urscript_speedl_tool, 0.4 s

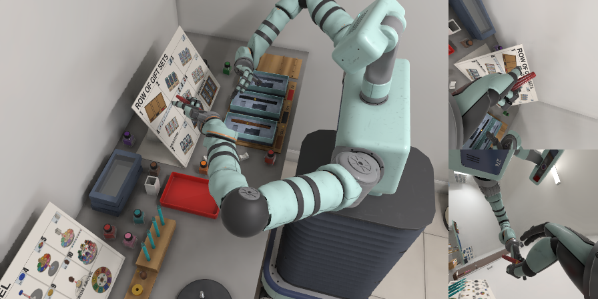R 34 871 885, -46 26 -85, 31 -85 -43, 52, tips 13 9 104, 20 75 105, 5 74 105. L -89 779 808, -5 -33 94, 61 -76 -24, 0, tips 46 -84 66, 19 -38 47, 4 -37 45. Base. Camera 1142, 0 79 61, 100 0 0

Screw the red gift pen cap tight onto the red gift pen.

speedl(in_tool([-0.085, 0.019, 0.032, 0.81, -0.02, 0.75]), a=5) # right
rq_move(132) # right
set_thumb([0.000, -0.001, 0.000]) # right
set_index([0.000, -0.011, 0.000]) # right
set_middle([0.000, -0.008, 0.000]) # right
speedl(in_tool([0.011, -0.004, 0.004, -0.09, 0.94, 0.32]), a=5) # left
rq_move(255) # left
set_thumb([0.000, 0.000, 0.000]) # left
set_index([0.000, 0.000, 0.000]) # left
set_middle([0.000, 0.000, 0.000]) # left
set_base([0.000, 0.000, 0.000])
